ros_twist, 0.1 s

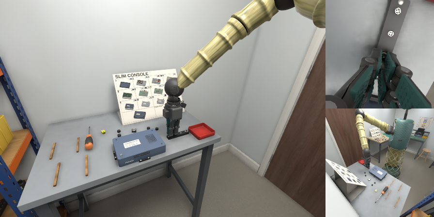R 684 -406 34, 0 -1 -100, -91 43 0, 7. Base. Camera 329 110 472, 57 -70 -44, -77 -63 1

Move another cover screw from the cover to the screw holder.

twist: {linear: {x: 0.003, y: -0.005, z: -0.014}, angular: {x: 0.00, y: 0.00, z: 0.00}}
gripper: {position: 0.005}
cmd_vel: {linear: {x: 0.000, y: 0.000}, angular: {z: 0.00}}
